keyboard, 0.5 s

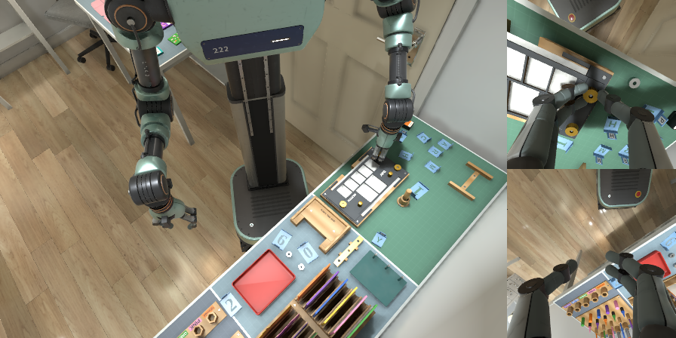R -298 866 324, 0 100 0, 99 0 12, 41, tips 0 -30 145, 12 28 147, -12 28 147. L 354 1027 626, 0 100 0, 43 0 90, 12, tips 0 17 145, 12 -13 146, -12 -13 146. Base. Camera 1069, -8 87 49, 100 10 0

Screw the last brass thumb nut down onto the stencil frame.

L> d1 e43 x12 thumb 0 -2 -1 index 0 1 -1 middle 0 2 -1
